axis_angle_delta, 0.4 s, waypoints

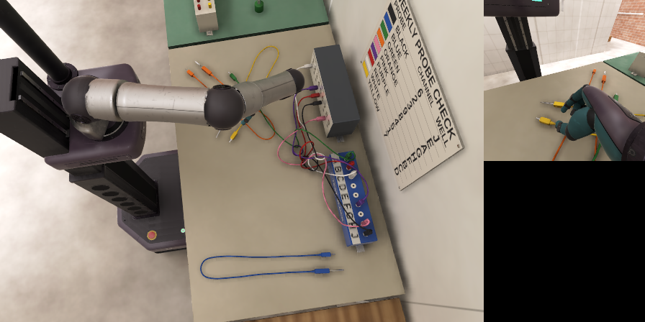R 431 52 54, -39 -41 -83, -73 68 1, 9, tips 15 29 124, 15 64 126, 6 43 74, -10 40 66, -22 39 60. Base. Camera 422 -490 1168, 0 33 -94, 99 -14 -5

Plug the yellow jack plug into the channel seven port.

position: -0.3 -0.5 -0.3; rotation: -0.61 0.77 -0.18 0.1; gripper: 1.1; thumb: 0.0 -0.2 0.0; index: 0.0 0.2 0.0; middle: 0.0 0.0 0.0; ring: 0.0 0.0 0.0; little: 0.0 0.0 0.0
base: 0.0 0.0 0.0
